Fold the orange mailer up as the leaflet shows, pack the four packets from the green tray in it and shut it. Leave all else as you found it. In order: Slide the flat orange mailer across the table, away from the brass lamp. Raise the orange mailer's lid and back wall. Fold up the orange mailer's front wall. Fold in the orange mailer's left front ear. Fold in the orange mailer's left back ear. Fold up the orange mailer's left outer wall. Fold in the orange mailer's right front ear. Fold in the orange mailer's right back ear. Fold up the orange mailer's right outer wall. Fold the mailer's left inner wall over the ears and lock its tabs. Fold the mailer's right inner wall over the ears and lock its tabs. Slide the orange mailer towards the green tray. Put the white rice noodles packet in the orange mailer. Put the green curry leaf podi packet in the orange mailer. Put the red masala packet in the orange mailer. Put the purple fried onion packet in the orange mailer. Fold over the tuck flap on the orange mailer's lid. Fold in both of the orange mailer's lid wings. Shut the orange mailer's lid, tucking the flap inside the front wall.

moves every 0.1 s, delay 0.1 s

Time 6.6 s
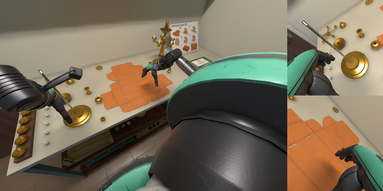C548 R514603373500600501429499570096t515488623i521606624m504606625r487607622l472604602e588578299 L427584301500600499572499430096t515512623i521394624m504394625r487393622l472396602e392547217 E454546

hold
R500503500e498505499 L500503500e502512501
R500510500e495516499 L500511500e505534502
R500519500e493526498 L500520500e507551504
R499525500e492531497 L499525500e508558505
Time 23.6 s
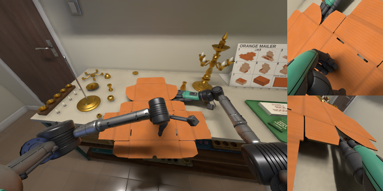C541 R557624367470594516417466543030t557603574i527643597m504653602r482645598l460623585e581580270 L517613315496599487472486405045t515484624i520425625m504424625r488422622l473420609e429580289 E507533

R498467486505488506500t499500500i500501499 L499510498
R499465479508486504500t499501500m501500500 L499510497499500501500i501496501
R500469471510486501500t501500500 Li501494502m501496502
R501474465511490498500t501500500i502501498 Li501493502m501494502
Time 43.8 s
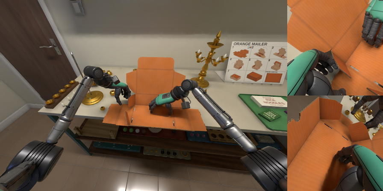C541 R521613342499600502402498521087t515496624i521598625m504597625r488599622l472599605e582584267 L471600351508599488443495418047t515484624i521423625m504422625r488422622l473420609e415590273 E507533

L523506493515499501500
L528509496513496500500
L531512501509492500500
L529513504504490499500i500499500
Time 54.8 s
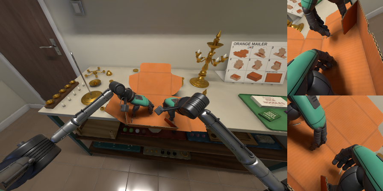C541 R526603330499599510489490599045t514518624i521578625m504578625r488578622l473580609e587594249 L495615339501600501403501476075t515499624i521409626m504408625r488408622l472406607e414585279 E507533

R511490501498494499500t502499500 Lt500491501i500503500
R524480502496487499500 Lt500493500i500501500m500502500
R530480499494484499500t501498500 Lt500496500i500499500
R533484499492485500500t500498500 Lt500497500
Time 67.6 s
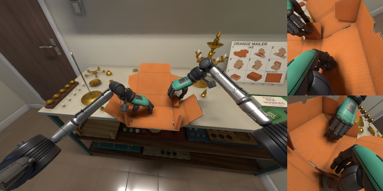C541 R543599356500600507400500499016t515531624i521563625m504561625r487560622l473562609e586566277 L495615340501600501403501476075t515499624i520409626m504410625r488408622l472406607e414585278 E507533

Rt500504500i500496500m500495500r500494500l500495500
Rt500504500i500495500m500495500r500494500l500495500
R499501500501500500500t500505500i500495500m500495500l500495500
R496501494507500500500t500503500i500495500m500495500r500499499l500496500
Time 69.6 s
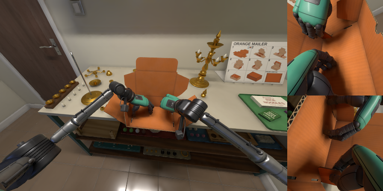C541 R532605344538571559416500554000t514540624i517552624m503552625r487553621l472550609e595588249 L495615339501600501403501476075t515499624i521409626m505410625r488408622l472406607e414585279 E507533

R498504500502503499500
hold
hold
R500504499 Lm499499501
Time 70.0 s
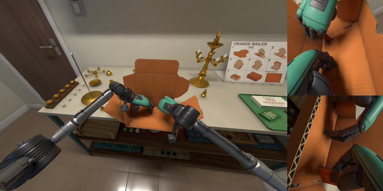C541 R531605343542568560418499558000t513540624i517552624m503552625r487552621l472550609e594589249 L495615339501600501403501476075t515499624i521409626m505410625r488408622l472406607e414585279 E507533

R500506498 L499504500t500502501i500496500m499495501r500497500l500497499
R500508497 L498485500500498499500t500508500i500491500m499489501r500490500l500493497
R500508497 L497463500500496499500t501511500i500490500m500485501r500490500l500490495
Rm501490495r500498500 L496448500500494499500t500510498i500490498m500489499r500492500
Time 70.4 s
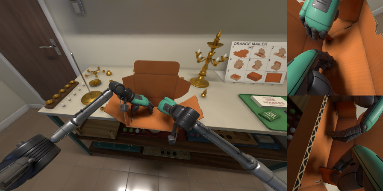C541 R531606342542568560418499558000t513540623i517552624m503552625r487551620l472550609e594589247 L494610339501600501403501474087t515504624i521402626m504402626r488401622l472402605e413583279 E507533

R501506499 L493449498499493499500t500506499m500494499r500494500
L482457495497490496500
L470467492495486494500
R500505500 L463476490494484493500
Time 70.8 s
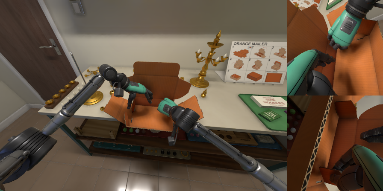C541 R531607342542568560418499558000t513540623i517552624m503552625r487552621l472550609e594590247 L489590338505600499408505461096t515512623i520399626m504394625r487393622l472396602e406579279 E507533

L462481490494484493500
L462483490494484493500
L462484489494484493500
L462485489494484493500
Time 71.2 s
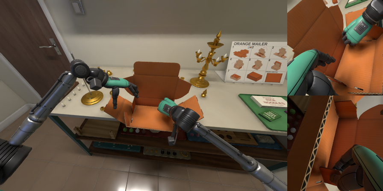C541 R531607342542568560418499558000t513540623i517552624m503552625r487551621l472550609e594590247 L473581333517598494421510440096t515512623i520399626m504394625r487393622l472396602e393577268 E507533

L461486490494485493500
L460492493495486491500
L460500496497487488500e488508459
L459507499499488487500e500520458
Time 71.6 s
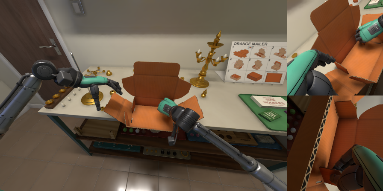C541 R531607342542568560418499558000t512540623i517552624m503552625r487551621l472550609e595590247 L455576329534594493440516421096t515512623i520399626m504394625r487393622l472396602e385576252 E507533

L460513501500489486500
L462517502501489485500
L467522502501489485500
L483532500502491486500
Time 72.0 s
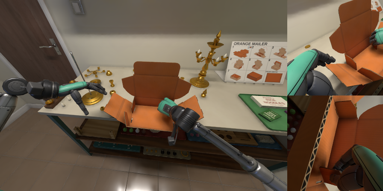C541 R531607342542568560418499558000t513540623i517552624m503552625r487551621l472550609e595590247 L441581329552585501457527414096t515512623i520399626m504394625r487393622l472396602e391588235 E507533

L499542499503493487500
L511545498502494488500
L519541496502495489500
L527528495502496493500
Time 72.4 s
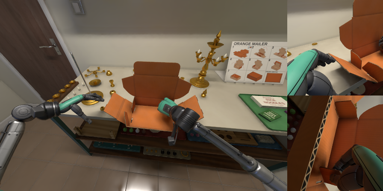C541 R531607342542568560419499558000t513540623i517552624m503552625r487551621l472550609e594590247 L443599329569572511474538411096t515512623i520399626m504394625r487393622l472396602e405598223 E507533

L532514493502497497500
L533502492503497497500
L531495492504495496500
L529492492505494495500
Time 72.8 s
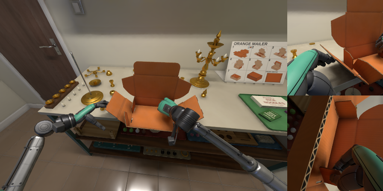C541 R531607342542568560419499558000t513540623i517552624m503552625r487551621l472550609e594590247 L455602326572568517480543412096t515512623i520399626m504394625r487393622l472396602e413602216 E507533

L527492491506494495500i501495498
L526494493504494496500i501494498
L525497495502494498500i501493498e513500487
L525499496502495498500i501493498e504497489
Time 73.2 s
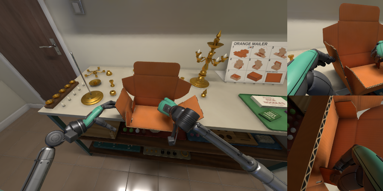C541 R531607342542568560419499558000t513540623i517552624m503552625r487552621l472550609e594590247 L467599323574562528491549414096t515512623i520397625m504394625r487393622l472396602e421603208 E507533

L525500496502496498500e501497490
L524500496502495498500i501497499e503498492
Rt507527487m502489494 L523499496502496498500e506499492
L515499497501498499500i502499500e505500496
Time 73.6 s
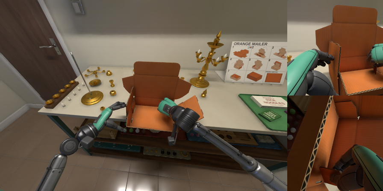C541 R531606342542568560419499558000t512540623i517553624m503552625r487551621l472550609e595590247 L477598321573559535499552415096t515512623i520391623m504394625r487393622l472396602e423601204 E507533

Le502500499
Li503503501
L501501501
Li502504502
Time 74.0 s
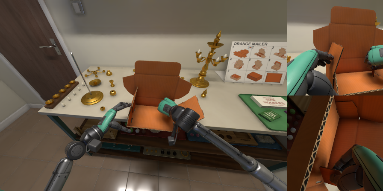C541 R531607342542568560419499558000t512540623i517553624m501551625r487551621l472550609e595590247 L480598321573558537501553415096t515512623i521391623m504394625r487393622l472396602e424602204 E507533

hold
Li502504502
hold
L502500500t500495501i501511502m500506500r500506500l500504502
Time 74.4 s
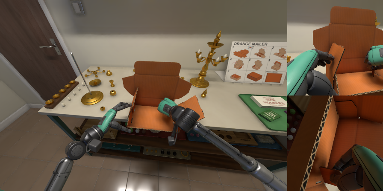C541 R531607342542568560419499558000t512540623i517552624m501551625r487551621l472550609e595590247 L480598321573558537501553415096t515512623i521394624m504394625r487393622l472396602e424602204 E507533

L504499499500502500500t500489501i500512501m500512500r500511500l500508504
L505499500500502501500t500487501i500511500m500512500r500511500l500508504
L504499502499502502500t499500500i500513500m500512500r500511500
L503499503498503503500t500504500i500516501m500512500r500511500l500506503
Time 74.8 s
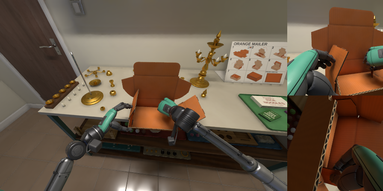C541 R531607342542568560418499558000t512540623i517552624m501551625r487551621l472550609e595590247 L481598321573558536500553415083t515502624i520402624m504405625r488404622l472403606e425602204 E507533

L504498503498502504500i501516501m500512500r500511500l500510503e495503511
L504499503498501506500t500490501i501504501m500499500r500504500l500506502e495503511
L505499503498501507500t501475501i500508501m500498500l500503501e497503511
L505499504498501507500t501464499i500513500m500501499
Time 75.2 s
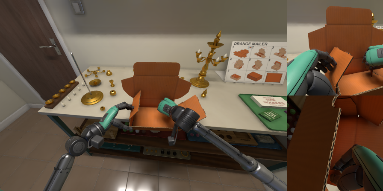C541 R531607342542568560419499558000t512540623i517553624m501551624r487551621l472550609e595590247 L482596322569564534495551414072t515499625i520412625m504413625r488414622l472411609e423603208 E507533

L505499504498500507500t502467498i500514500
L505499504498500507500t502472495i500518498m500510499r500501500l500502500
L505499504498500508500t502479494i500519497m500513499r500507500l500507500e503505513
L505500505498499509500t501488496m500513500r500513500l500512500e499504515
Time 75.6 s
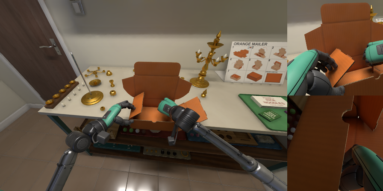C541 R532607342542568560419499558000t513540623i517553624m501551624r487551621l472550609e595590247 L484596323563570533491549413036t516473624i520424625m504420624r488414622l473413609e426605213 E507533

L505501505499499510500t500499499i501507499m500507500r500516500l500515500e499504515
L505501505499499510500t499508502i501500501m500501501e503504515
L506502505498499510500t499508502e503504516
L507502505498498510500i500496501e497502520
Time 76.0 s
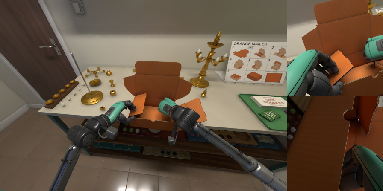C541 R532607342542568560419499558000t513540623i517553624m501551624r487551621l472550609e595590247 L485595324552578533486546413027t516472623i521433624m504429624r488431622l473429610e426607219 E507533

L506503505498498511500t500508501i500490501m500492501r500488500l500488500e496502520
L506504504498498512500t500508501e503503520
L506506504496498513500t500507501i500492501e508504520
L506506503495499514500t500506501e511504523
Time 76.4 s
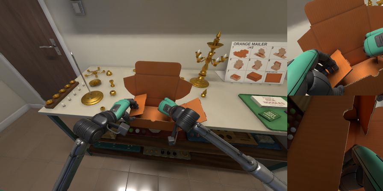C541 R532607342542568560419499558000t513540623i517553624m501551624r487551621l472550609e595590247 L487595326538586533482542411042t515480624i521423625m504422626r488421622l473418610e427608227 E507533

L506505503494499514500t500497500i500509500m500509500r500516499l500516500e511503526
L504504502495499511500
Li500508500
Ri503484493 L500503500498500502500r500504500l500504499
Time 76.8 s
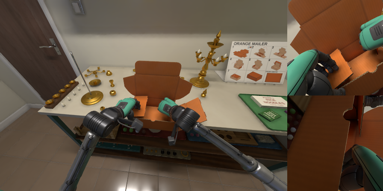C541 R532607342542568560419499558000t513540623i517553624m501551624r487551621l472550609e594590247 L488596326522593529477534409041t514483625i521429626m504425626r487434621l473432610e430609235 E507533

Lt501496500
hold
L499504499501501500500t501498500i500499500m500503499r500498500l500497501
L499504495505503499500t501505500i500491500m500495500r500488501l499490502
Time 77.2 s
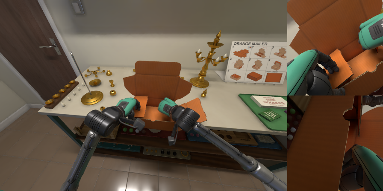C541 R532607342542568560419499558000t513540623i517553624m501551624r487551621l472550609e594590247 L488596326522593529477534409040t514483625i521430626m504426626r487435622l473434609e430609234 E507533

L499504494505504499500t500512500i500483500m500487500r500482501l499481501
L499503499501504500500t500515500i500482500r500478500l499480499
L498502504497506502500i500486499m501488499l501487498
L497502507495510503500i500494499m501490498r500491499l501492497
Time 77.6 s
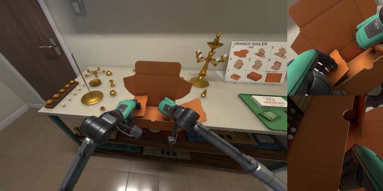C541 R532607342542568560419499558000t513540623i517553624m501551624r487551621l472550609e594590247 L488597325524591532472538412066t515494625i521412626m504414626r487415623l471413610e425608233 E507533

L496503507495514504500m501492499
L495503505497516503500m500494499
Rm504489493 L494502503499518502500m500501501r500499500
L493502502500518502500i501501501m499504501
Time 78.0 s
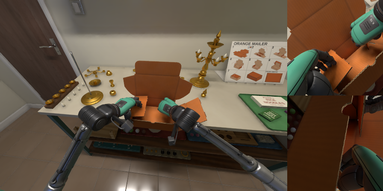C541 R532607342542568560419499558000t513540623i517553624m502551624r487551621l472550609e594590247 L487598326526594522452532418076t515498625i520408625m505405624r487409622l473411609e417605241 E507533

L493502502501518502500i501503501
Rt506528487i502488494m498487492 L493503501501518502500i500503501m500501501r500501500l499498499
L492503499501518502500t500491500i500507500m500503500r500504500l499500500
L493503497501519502500t500482500i499511500m501505500r500499500l499496499
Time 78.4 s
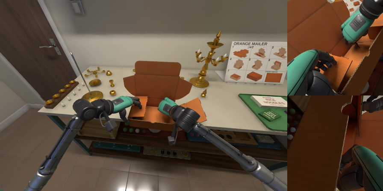C541 R532606342542568560419499558000t513540624i518552624m505551624r487550621l472550609e594590247 L483598327528594517431532435076t515498625i521408626m504405626r487409622l473412609e408600245 E507533

Ri501486494m501488493 L494504496502519501500t501476499i500514500m501508500r500499500
L494504497502518500500t499507500i500498500m500502500
Rt507528487m502489494 L495503500502518500500t499515499i501494500
L496503505502519500500t499518499i501492499
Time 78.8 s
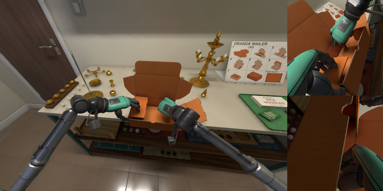C541 R532607342542568560419499558000t512540623i519553625m502551624r487550621l472550609e594590247 L481599325532594512416534457060t515487625i521414626m504410625r487409622l472408608e404596248 E507533

Rt508528487i501487494m503490495 L498503506502515499500t500507499i500495499
Lt500501500i500499500
Li500501500
Ri499489495m503490494 Lt500499500
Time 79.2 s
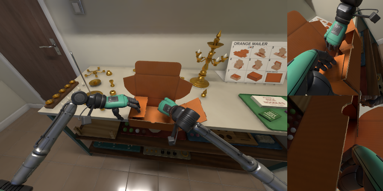C541 R532607342542568560419499558000t513540623i522553625m502551624r487550621l472550609e594590247 L480599326535593509411536473075t515498624i521407625m504409625r487409622l472408608e404595252 E507533

hold
L501503503502502501500t500494500i500506500m500506500r500505500l500506501
L502503508508507501500t500489500i500511500m500511500r500511500l500511501
L503504512512509501500t500488500i500513500m500512500r500512500l500512501
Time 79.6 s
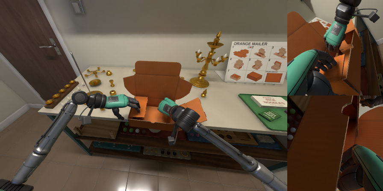C541 R532607342542568560419499558000t513540623i522553625m502551624r487550621l472550609e594590247 L480599328535593513410537479065t515493624i521414625m504413625r487414622l473414610e404595253 E507533

L504505514512509501500t500489500i500513500m500512500r500512500l500507499
L504504514513508500500t500490500i499512500m500512500r500511500l500508499
Rt509528487 L504504513513508499500t500495500i499507500m500503500r500504500l500503500
L505505513513507498500t501494499m500501500r500503500l500504500
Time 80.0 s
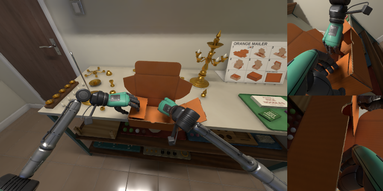C541 R532607342542568560419499558000t513540623i522553625m502551624r487550621l472550609e594590247 L482600334540588527409541501040t515480624i521424625m504426625r487427622l473425609e406596255 E507533

L505506514514506497500
L505505514513505497500
L503504515510504499500
L503506515506503503500t499495500i500505500m500503500r500503500l500503500
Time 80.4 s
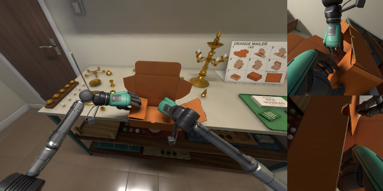C541 R532607342542568560419499558000t513540623i522553625m502551624r487550621l472550609e594590247 L484600341545581538411543515039t516479624i521424625m504426625r487428622l473426609e409597257 E507533

L504510513504501509500
L505513512502500514500
L505514511500500517500i500505499
Rt510528486m503489493 L504514509498500518500t500497499e507492521
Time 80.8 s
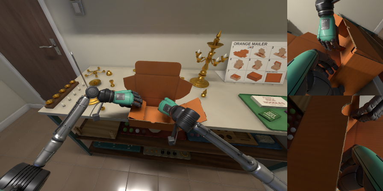C541 R532607342542568560419499558000t513540623i522553625m502551624r487550621l472550609e594590247 L485605345528588539404524517034t515477624i521427625m504428625r487431622l473429609e410594264 E507533

L504514508498500519500
L504513506499500520500t501495499i500504500m500502500r500503500l499503500
L504512504499500520500t501493499i500504500m500503500
L504508503499500515500t501493499i500505500
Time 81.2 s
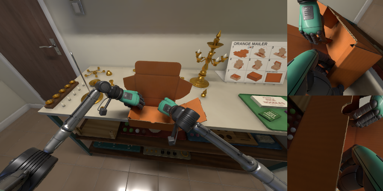C541 R532607342542568560419499558000t513540623i522553625m502551624r487550621l472550609e594590247 L485610347505593537401499517031t516475623i521429625m504430625r487433622l472431609e413590273 E507533

Lt501491498i500505499m500503499l500502500
L501502501t501489498r500501500
Lt501488497i500504499m500503499
Lt501490498r500501500
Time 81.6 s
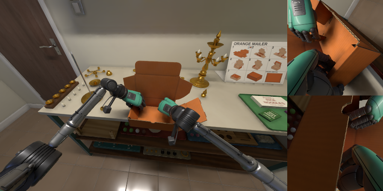C541 R532607342542568560419499558000t513540623i522553625m502551624r487550621l472550609e595590247 L485610347499593537402493516026t516474623i521432625m504433624r487435622l472433609e415589275 E507533

Lr500501500l500501500
Lt500494500i500502500m500499501
L502502500499500501500t500493499
L501504500498500505500t501483496i500507499m500502500
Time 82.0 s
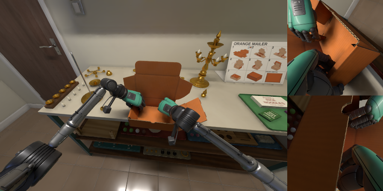C541 R532607342542568560419499558000t513540623i522553625m502551624r487550621l472550609e595590247 L485610347498593536402492516026t516474624i521432625m504433625r487435622l472434609e415589275 E507533

L501505501498500508500t502482495m500503499
L501504501499500506500t503480494i500509498m500505499r500502500l500502500
Rt511528486i498488495m503488493 L501503500t503481494i499508498m500504499r500503500l500503500
L501502500499500498500t503480494m500504499
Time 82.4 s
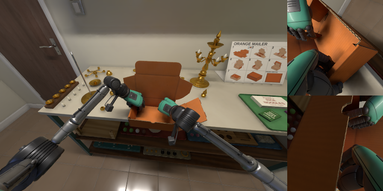C541 R532607342542568560419499558000t514540623i522553625m503551624r487550621l472550609e595590247 L484611347490593535403484516015t516468622i521438624m504438624r487437622l472435609e416587278 E507533

L501501500499501495500t503480493i499507498m500503499r500502500l500502500
Rm498489494 L501501500498501492500t503480493i500507498m500503499r500502500l500502500
L501500500498500489500t503479493i500508498m500503500r500503500l500502500
R499507499t507528486r501498499 L500500500498500487500t503480493i500509498m500504500l500502500
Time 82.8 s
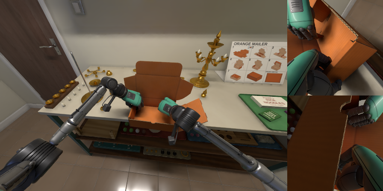C541 R532606342542568560419499558000t515540623i521554625m508551624r487550621l472550609e595589247 L483611348502594533401496516005t516462622i520442623m504441623r487440622l472438609e414588275 E507533

L500499500498501487500t503480492i500508497r500503500l500502500
L500499500498501488500t504478491i500511497m500505499r500503500l500503500
L500499500498500488500t504478490i500512496m501507497r501505498l500503500
L500499500498500489500i499512496r501506497
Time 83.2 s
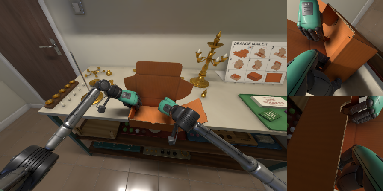C541 R532606342542568560419499558000t515540623i521554625m508551624r488549620l472550609e594590247 L483611347518594530402513517004t516461622i521443624m504442624r488441622l472440610e413590271 E507533

L500499501499500491500t504477490l501503499
Rt509528486r500499500 L500499501m500507497r500505498l501504499
hold
hold
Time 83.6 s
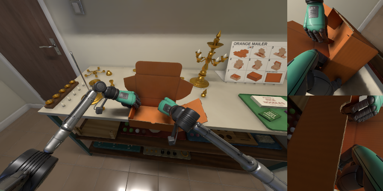C541 R532606342542568560419499558000t515540623i521554625m508551624r488549621l472550609e594590247 L483611347522593529403518518004t516461622i520443624m504442624r487441622l472439610e413591270 E507533

R500507506498499500500 L501499505500498498500
R500507512498498500500 L501499510500497498500
R502507515i499486494m497488493r500498499 L502499513500497499500
R503507516499498500500 L502499513500497499500
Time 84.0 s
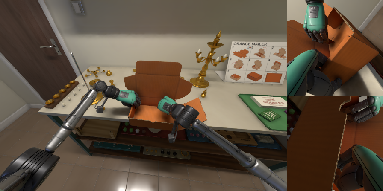C541 R532606346541568561418499557000t516541623i522554625m508551624r488549620l472550609e594589250 L483611351522593529403518516004t515461622i520443624m504442624r487441622l472438610e414591272 E507533

R503508516 L502499513500497499500
R502508515498498500500 L501499512501496499500t505478490i500510496m500508496r501506497
R502508510 L501500507504497498500
R501508504499499500500 L501500502508497498500
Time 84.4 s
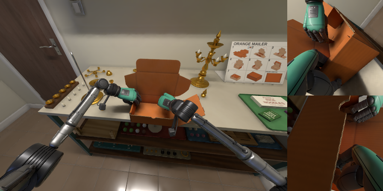C541 R532606351540568562416499555000t517540623i523554625m508551624r488548620l472550609e593588252 L483611355521592532403518513004t516462622i521443624m504442624r488441622l472438610e416590274 E507533

R501508501 L500501499510497499500
L500501499511497499500
L501501500511498499500
L501502500511498498500
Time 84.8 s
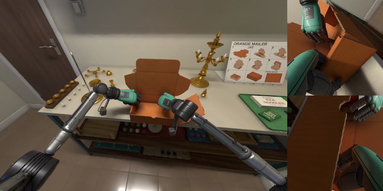C541 R532606352539568562416499554000t517540623i523554625m508551624r488548620l472550609e593588252 L483611355520586547402516514004t516462622i521444624m504442625r488440622l472438610e413593268 E507533

Ri497487494m497487492 L500502499511497498500
L500503499511497499500t504478491i499508497m501509495l501506498
L500503500511498499500
Rt508527487i497485494m501491495 L500503500511498498500
